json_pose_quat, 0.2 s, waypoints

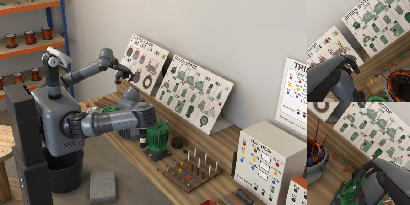R 516 -55 198, -1 -1 -100, 100 4 -1, 0, tips 18 35 107, 25 56 110, 6 45 66, -13 42 58. L 546 260 289, -1 0 -100, -99 -11 1, 28, tips 17 -16 108, 27 -78 109, 6 -44 75, -13 -40 66. Base. Camera -402 -1595 1292, 46 74 -48, 85 -53 0
{"right": {"position": [0.516, -0.055, 0.198], "rotation": [0.000, 0.692, 0.722, -0.004], "gripper": 0.000, "thumb": [0.018, 0.035, 0.107], "index": [0.025, 0.056, 0.110], "middle": [0.006, 0.045, 0.066], "ring": [-0.013, 0.042, 0.058]}, "left": {"position": [0.546, 0.260, 0.289], "rotation": [0.002, 0.744, -0.668, -0.002], "gripper": 0.028, "thumb": [0.017, -0.016, 0.108], "index": [0.027, -0.078, 0.109], "middle": [0.006, -0.044, 0.075], "ring": [-0.013, -0.040, 0.066]}, "base": [0.000, 0.000, 0.000]}

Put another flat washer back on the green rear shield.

{"right": {"position": [0.516, -0.055, 0.192], "thumb": [0.019, 0.039, 0.106], "index": [0.025, 0.052, 0.107]}, "left": {"gripper": 0.029, "middle": [0.006, -0.044, 0.074], "ring": [-0.013, -0.041, 0.066]}}
